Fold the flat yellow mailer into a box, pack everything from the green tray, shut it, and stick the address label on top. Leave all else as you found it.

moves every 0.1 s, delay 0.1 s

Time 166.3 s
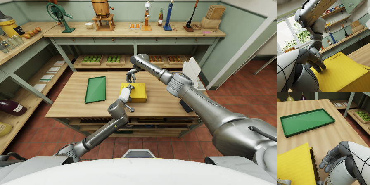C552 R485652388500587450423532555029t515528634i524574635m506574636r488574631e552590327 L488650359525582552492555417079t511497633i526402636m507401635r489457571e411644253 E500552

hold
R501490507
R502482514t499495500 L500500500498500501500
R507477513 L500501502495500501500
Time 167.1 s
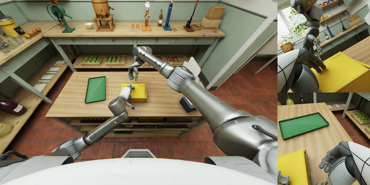C552 R491641395500587450423532556032t514526634i524574635m506574636r488574631e552583330 L488651360522588542491544411079t511497633i526402636m506401636r489457571e411642259 E500552

R520480501 L501503502489499502500
R513487500 L501503502489499502500
L501503502489500502500e501492522
L501503502489500502500
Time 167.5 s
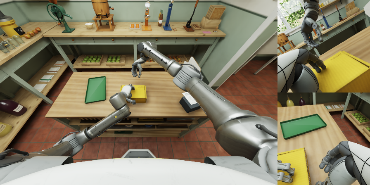C552 R497635396500587450423532556030t515527634i524574635m506574636r488574631e559582331 L488653361519594528491530405079t511497633i526402636m506402635r489457571e411640267 E500552

R500499498 L500503501490500502500
hold
L501502500497500501500m500500501
hold
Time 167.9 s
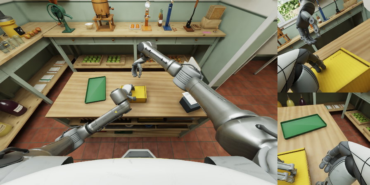C552 R497635396500587450423532556030t515527634i524574635m506574636r488574631e560582331 L488653361517597518490520402079t511497633i526402636m507401635r489457571e412638274 E500552

L500503500
hold
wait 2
R501499500
Lm500500502
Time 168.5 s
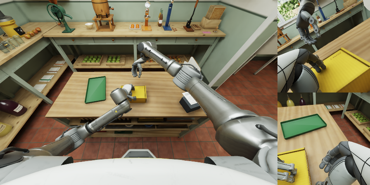C552 R497635396500587450423532556030t515527634i524574635m506574636r488574631e560582331 L488653361516597518490520402079t511497633i526402636m507402635r489457571e412638274 E500552

hold
hold
R522500490501504497500t500497500i500503500m500503500r500503500e532508496 L501489496
R544501481502507494500 L499477492499501499500t501496501m500502501
R557502476503509493500 L491478493502507498500t501493501i500504500m500506499
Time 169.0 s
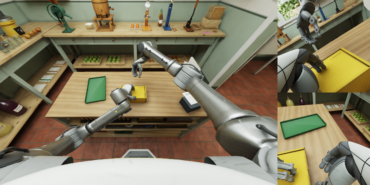C552 R500634395501587451425533557031t515527634i525575635m506574636r488575631e565583331 L488652360517597517490519402079t511497633i526402636m507401636r489457571e413638274 E500552

R556501476503509493500 L480489493504513497500t502490501i500507500m500509499
R553501476502509493500 L472496494506516496500t502489500i500510500m500510499
R552501477502509493500 L470498495506517495500t502491500i500511500m500511500
R553502478502509493500 L471498496506517495500t501491500i500511500m500511500
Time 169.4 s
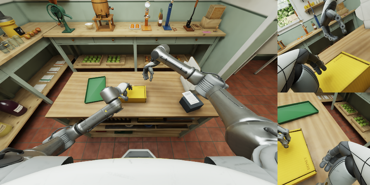C552 R523636386503589455437537568036t514524634i525577635m506577636r488577631e591589322 L480646358523595519476525406061t512487634i526409636m507410635r489457571e398633271 E500552

R554502478502509492500 L472498496507517495500t501491500i500511500m500511500e450468488
R555502477502509492500 L473498496507517495500t502491500i500511500m500511500
R554502477502508493500 L473498495506517495500t502490500m500505500
R553502478502508493500 L473498495506517495500t501496500i500506500m500505500
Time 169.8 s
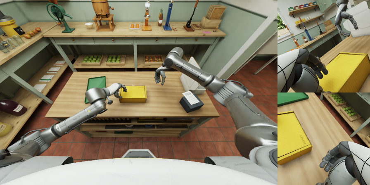C552 R545637377507591458451540578036t514524634i525577635m506577636r488577631e611591311 L469645357534592521456535418036t514476634i526423636m507424636r489457571e378621265 E500552

R553502478503509492500 L474499497506518496500t501497500i500505500m500504500
R552502478503509492500 L477503501506518496500t500498499i500503499m500502499
R551502480502508493500 L482506505506517495500t501489497i499506498m500505498r500500498
R544503488501505496500 L485508508505514495500t500498500i500501500m500501500r500499500
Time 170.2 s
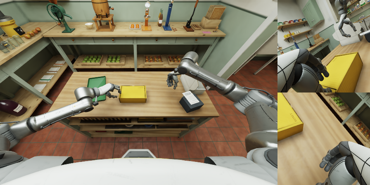C552 R565638369511591461464540584036t514524634i525577635m506577636r488577631e627589298 L461645356543588519440544433025t515471634i526430636m507429636r489457571e362598268 E500552

R535505497 L485509510505512496500t500497500i500502500m500502500e503433554
R532507501 L484509510505512497500t500492498i500505499m499505499r500499498e512449549
R535507502 L485510509505515497500t500502501i500498501m500499501r500501500e519468544
R533506501 L487512509506517497500i500497501r500501501e523485539
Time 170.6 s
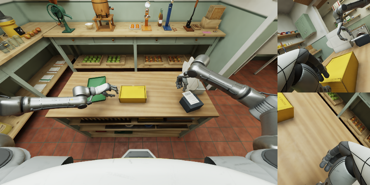C552 R584640366513591462471540587036t514524634i525577635m506577636r488577631e635587289 L454649360554583516431554452015t516464633i525434635m507433634r489456571e361572287 E500552

R519503500 L491513508506518497500
L494514508505518496500
L498515508505517496500
L501515508506517496500
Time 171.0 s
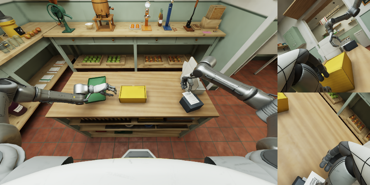C552 R593642366513591462471540587036t514524634i525577635m506577636r488577631e637585286 L449654364561579509425561475021t516468634i525431636m507431636r489457571e370570301 E500552

L502515508506517496500
L502512506505514497500
L502506503503508498500
hold
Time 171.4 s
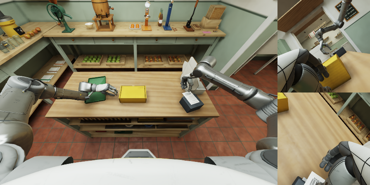C552 R593642366513591462471541587036t514524634i525577635m506577636r488577631e637585286 L450660367567575500425567498021t515468634i525431636m507431636r489457571e382580310 E500552

hold
hold
hold
hold
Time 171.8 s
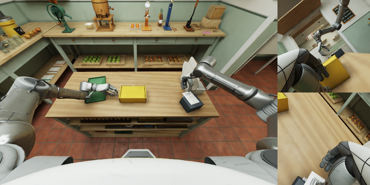C552 R593642366513591462471541587036t514524634i525577635m506577636r488577631e637585286 L450661367567574499426567500021t515468634i525431636m507431636r489457571e384581311 E500552

hold
R499499499
R499499499
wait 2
R502506498
